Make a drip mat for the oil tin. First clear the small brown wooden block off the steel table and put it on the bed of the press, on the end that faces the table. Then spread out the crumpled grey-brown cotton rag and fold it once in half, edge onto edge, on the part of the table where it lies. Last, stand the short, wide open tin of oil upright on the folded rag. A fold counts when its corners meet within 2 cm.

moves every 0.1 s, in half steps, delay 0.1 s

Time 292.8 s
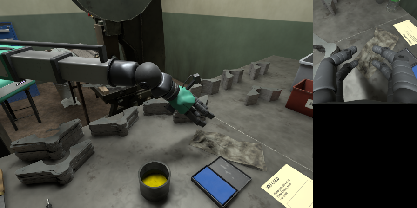C531 R540585375575565515520500402032t518476647i518524647m482524646r482476647e470545373

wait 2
R500510500e498512499
R500526500e498528499
R500542500e500538500
R500548500e502542501
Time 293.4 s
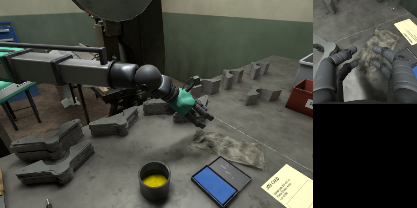C531 R540589375575565515520500402032t518476647i518524647m482524646r482476647e470550373

R500548500e502544501
R500538500e498540499
R500522500e498524499
hold
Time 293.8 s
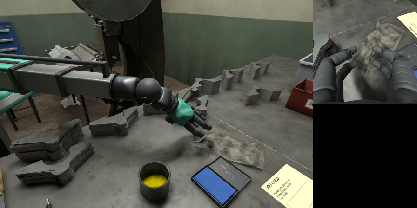C531 R540598375575565515520500402032t518476647i518524647m482524646r482476647e470559373

hold
hold
hold
R500504500499494502500
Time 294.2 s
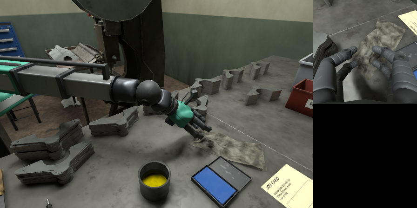C531 R540598375575565515520500402032t518476647i518524647m482524646r482476647e470558373

R501506498498486503500
R501510498499478506500
R501512498498474508500
R504516498496472510500
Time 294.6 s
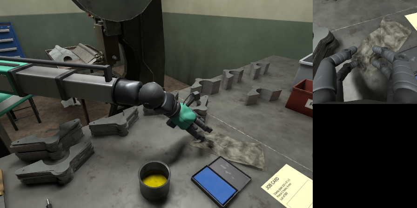C531 R540600375569568525534500406032t518476647i518524647m482524646r482476647e473558368

R503520499494474513500
R504528500491482518500
R503532502489490522500
R503526502491496518500
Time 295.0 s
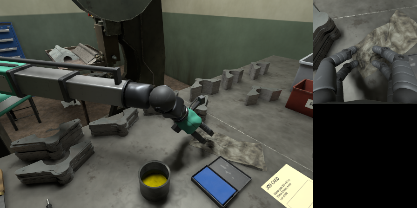C531 R540606376556578530547500412032t518476647i518524647m482524646r482476647e482558365

R502516501495500511500
hold
hold
hold
